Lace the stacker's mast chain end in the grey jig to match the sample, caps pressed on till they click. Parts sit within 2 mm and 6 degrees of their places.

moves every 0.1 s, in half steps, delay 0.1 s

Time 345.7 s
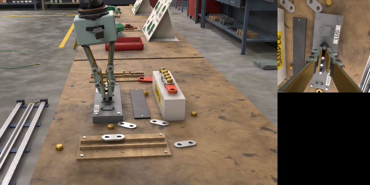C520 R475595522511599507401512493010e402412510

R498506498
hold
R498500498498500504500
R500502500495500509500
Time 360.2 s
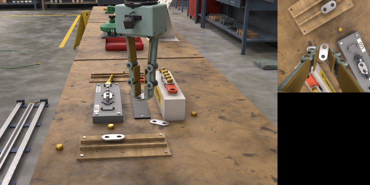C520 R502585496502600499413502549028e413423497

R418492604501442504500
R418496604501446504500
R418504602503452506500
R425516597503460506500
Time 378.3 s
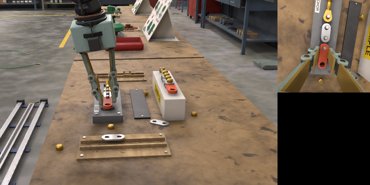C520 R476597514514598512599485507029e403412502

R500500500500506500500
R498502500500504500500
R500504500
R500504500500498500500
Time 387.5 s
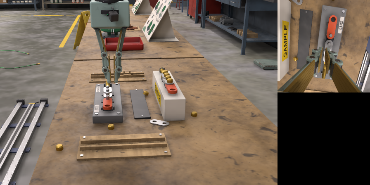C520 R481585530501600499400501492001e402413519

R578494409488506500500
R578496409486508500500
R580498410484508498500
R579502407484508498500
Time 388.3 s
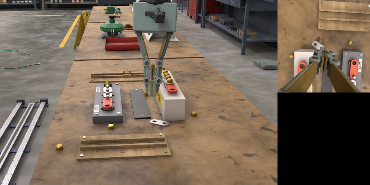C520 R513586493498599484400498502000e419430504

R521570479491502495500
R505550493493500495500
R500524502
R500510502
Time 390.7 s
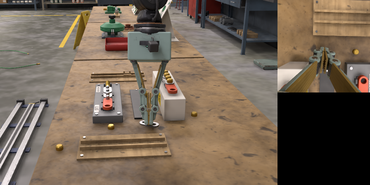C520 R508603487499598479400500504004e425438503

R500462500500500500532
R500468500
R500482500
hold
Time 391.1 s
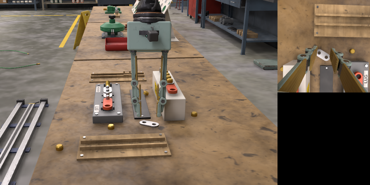C520 R508596487500598479400501504043e422434503

hold
hold
R500498502503476504500
R499496504509450509500
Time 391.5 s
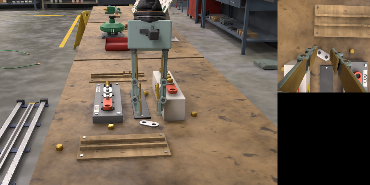C520 R509596487500598479400500502043e422433503

R499498504513438512500
R501502506513438510492
R501506506513438508500
R499504504513438508500
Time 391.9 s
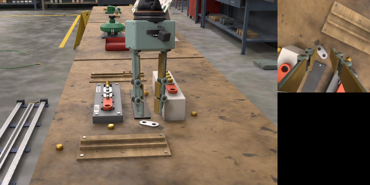C520 R509596489500599487409494459043e421433500

R501504504513436506500
R501506506514436504500
R499506506514438502500
R499508504512444502500
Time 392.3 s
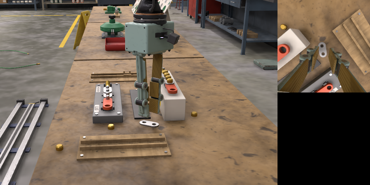C520 R509597490500600495438496421035e421433497

R502506502508464501500
hold
hold
hold
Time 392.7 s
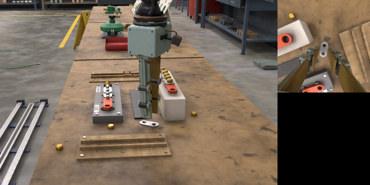C520 R509597490500600500457500410035e422433494

R498518500
R498536500
R500540500
R500530500
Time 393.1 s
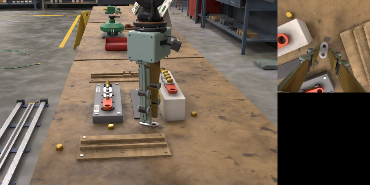C520 R509602490500600500456500410035e423435494

R500514500
hold
hold
hold
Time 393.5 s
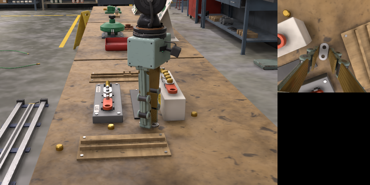C520 R509605490500600500456500410035e425438494

hold
R502502500500500500482
hold
hold
R500502500
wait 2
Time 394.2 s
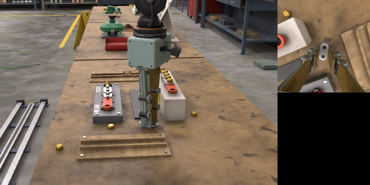C520 R509605490500600500456500410028e425438494

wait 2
R500482500
R496458503500506500500
R482428516500524500500
R465416534500542500500
R442432555500558502500
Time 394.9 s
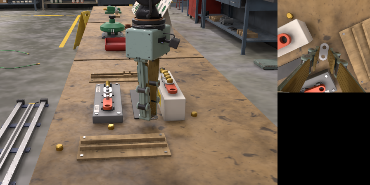C520 R508597491501600500450500414028e421432495

R428456569499568504500
R421480577501570504500
R419490578501570504500
R417498580501568504500
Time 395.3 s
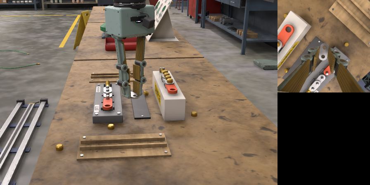C520 R494587505502600499416501446028e409418503

R417506580501564504500
R436520560501546504500
R463530536504526502500
R486528514503512504500
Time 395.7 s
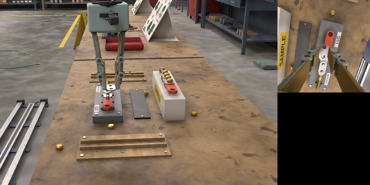C520 R478587520502600498401502487028e402412513

hold
hold
hold
R500500500
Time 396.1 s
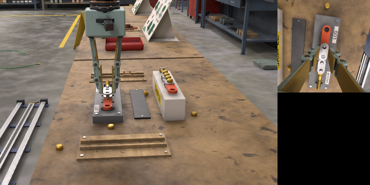C520 R476591522500600500400500492028e403414514

R500502500
R500504500
R500508500
R500510500
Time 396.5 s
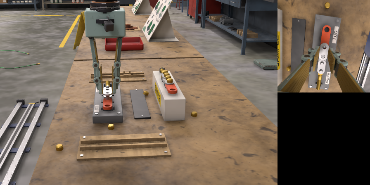C520 R476592522500600500400500492028e404414514

R500512500
R500512500
R500512500
R500512500
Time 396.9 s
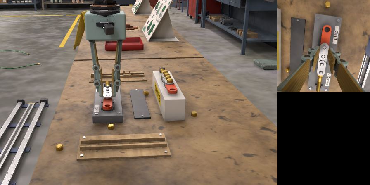C520 R476594522500600500400500492028e405415514

R500510500
hold
hold
R500502500500500500510
R500502500500500500507
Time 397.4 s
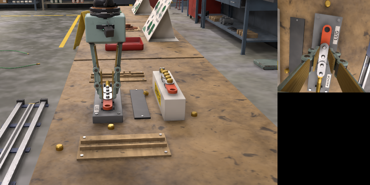C520 R476595522500600500400500492028e406416514

hold
hold
R500494500
R500480500
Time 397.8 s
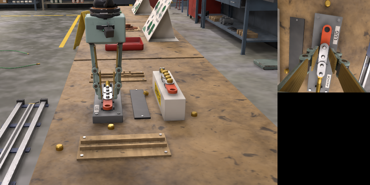C520 R476596522500600500400500492036e406416514

R502466488500506500495
R505460462500520500500
R509466433502536500500
R513482415502550500500
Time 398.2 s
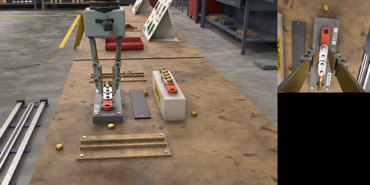C520 R476590519500600499400500498031e403413512

R514500407500558500500
R514514407498560502500
R512518407498560502500
R512524407498556500500
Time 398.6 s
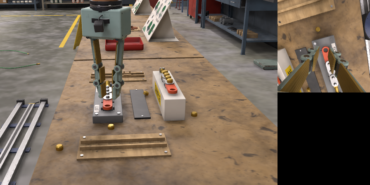C520 R479588500500600501407500537031e404413500

R511530419498548498500
R506538450496532498500
R503536480496516499500
R501522496
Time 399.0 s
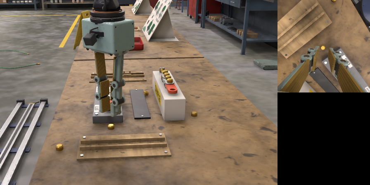C520 R481595484500600502426499567031e408418490

hold
R500500502
hold
hold
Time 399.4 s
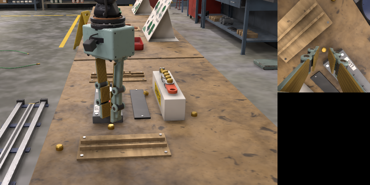C520 R481597483500600500427500568031e409419490

R500518500
R500534500
R502538500
R502526500
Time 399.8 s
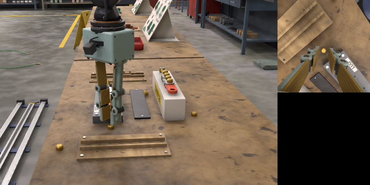C520 R481601483500600500427500568031e411421490

R500514500
R500508500
hold
R500500500500500500478
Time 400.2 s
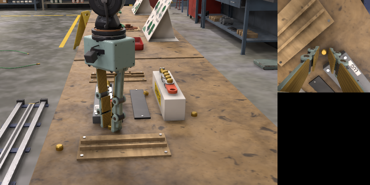C520 R481605483500600500427500568031e414424490

hold
hold
hold
hold
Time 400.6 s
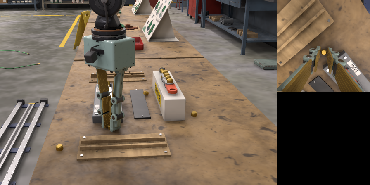C520 R481605483500600500427500568018e414424490

hold
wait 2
R500482500
R499460504500498500500
R495432520500488500500
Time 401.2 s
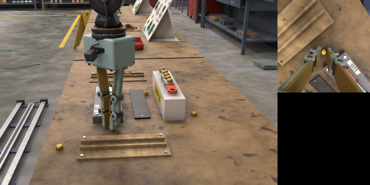C520 R482603483500600500427500568018e413423490

R495422542500476500500
R490432577500466502500
R488454605500458502500
R486476621500452502500
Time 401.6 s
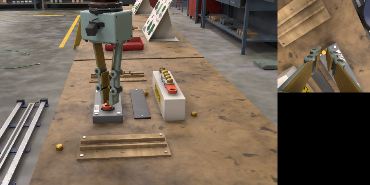C520 R480588495501600500415501553018e404414495

R484484625502448502500
R484492625504448502500
R483494627504450502500
R484500625504454501500
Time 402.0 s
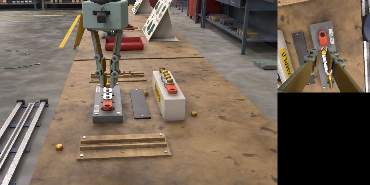C520 R477585521500600498402501518018e400411511

R485510613504462501500
R490528577504474501500
R495538538504486501500
R501532510506494501500
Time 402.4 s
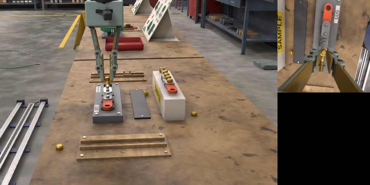C520 R474588541500600498400500493018e400412525

hold
hold
hold
hold
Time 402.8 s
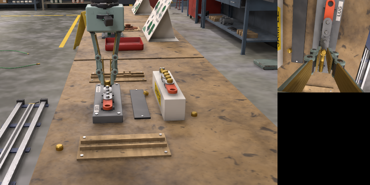C520 R474591542500600500400500492018e402414525

R500502500498500500500
R500504500
R500508500498500498500
R500510500
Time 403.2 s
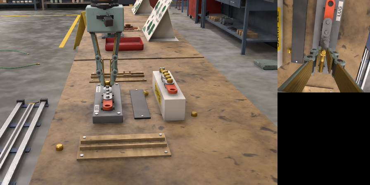C520 R474591542500600500400500492018e402414525

R500512500
R500512500
R500512500
R500514500
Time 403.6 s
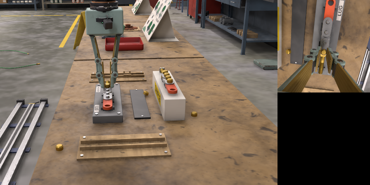C520 R474594542501600499400501492018e403415526

hold
R500504500
R500500500
hold
hold
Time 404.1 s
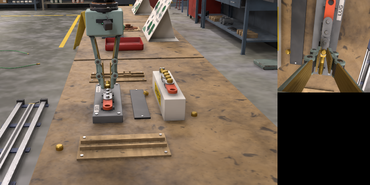C520 R474594542501600499400501492018e403416526

R500500500500500500510
R500500500500500500508
hold
hold
R500492500
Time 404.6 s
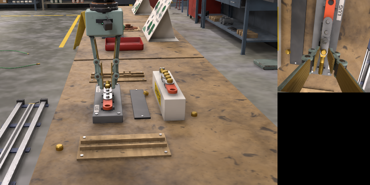C520 R474594542501600499400501492026e403416526

R500474500
R496456483500504500505
R487450448500508502500
R477458412500512502500
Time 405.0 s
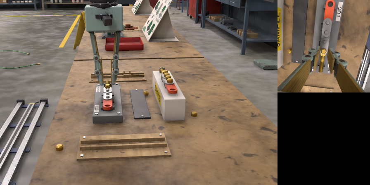C520 R474589541501600499400501493026e400413525

R470478387502518502500
R468494377500522500500
R466506373500524502500
R466506375498526502500
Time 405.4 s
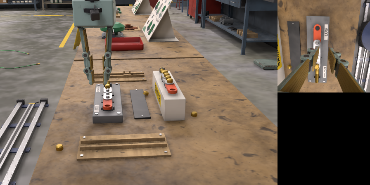C520 R468584519501600500400501505031e395406511

R468508373498526502500
R466508375498526502500
R466508373498526502500
R466508375496526501500
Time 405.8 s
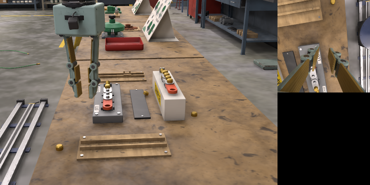C520 R461585492501600502403501523031e393404495

R466508375496526503500
R468516377496524503500
R469528379496520501500
R476540404496514501500
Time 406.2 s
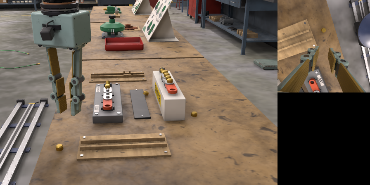C520 R454587466501600502409500541031e391404479

R487550446496510501500
R496548481
R500526498494502501500
R500506502
